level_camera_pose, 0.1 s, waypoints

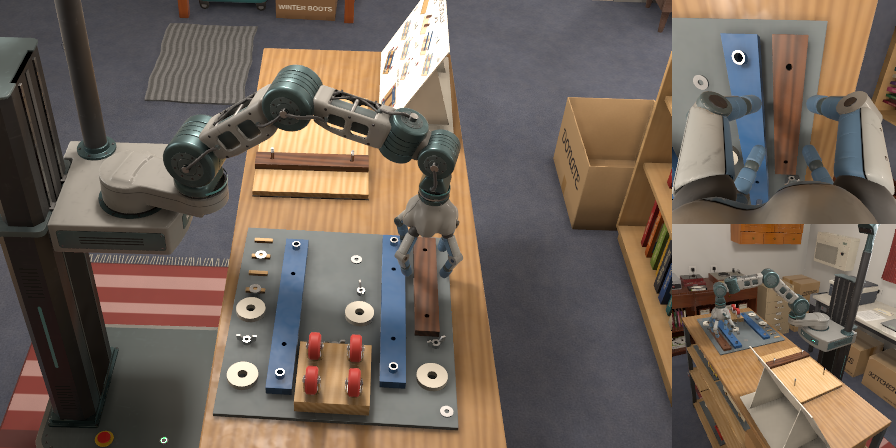R 211 1230 1281, -1 100 0, 68 0 -73, 85, tips 0 -52 157, 52 0 157, 0 52 157, -52 0 157. Base. Camera 1308, 2 67 75, 100 -2 0
R553807570499600500568500427085t500500500i500500500m500500500r500500500 B500500500

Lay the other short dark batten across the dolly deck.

R554807569500600499567499425086
